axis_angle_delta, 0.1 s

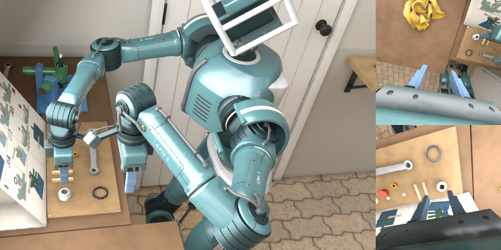R 488 68 88, -1 0 -100, 0 100 0, 45. L 355 280 294, 0 0 -100, 1 -100 0, 56. Base. Camera 496 950 1040, -27 -72 -64, -96 22 16

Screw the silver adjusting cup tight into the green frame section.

right position: 0.1 1.1 -3.7; rotation: 0.78 -0.61 0.12 0.4
left position: 0.0 0.0 0.0
base: 0.0 0.0 0.0
